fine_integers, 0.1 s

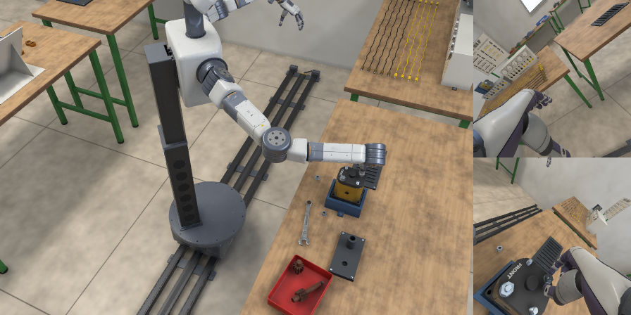R 515 -593 180, 0 0 -100, 58 82 0, 9, tips 15 30 124, 15 65 125, 7 43 70, -10 40 62, -21 40 56. L 645 425 217, 0 0 -100, -76 65 0, 96, tips 15 10 123, 21 -103 125, 4 -104 126, -13 -104 122, -29 -103 103. Base. Camera -216 -1457 1372, 19 66 -73, 95 -30 -3
51532,-59328,17962,9479,29919,24,892,1540,3010,12415,1546,6512,12505,657,4292,6952,-992,4048,6212,-2117,3951,5611,64536,42452,21731,-13078,28511,6,9600,1488,983,12343,2076,-10332,12490,385,-10440,12574,-1257,-10371,12209,-2853,-10261,10329,0,0,0

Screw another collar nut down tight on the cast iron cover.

51461,-59259,17975,5493,30940,-26,618,1544,3400,12413,1531,6587,12511,645,4305,7427,-1006,4028,6593,-2084,3941,6005,64547,42479,21705,-13080,28515,-14,9600,1495,986,12341,2070,-10327,12492,390,-10451,12560,-1252,-10381,12205,-2843,-10274,10330,6,3,4
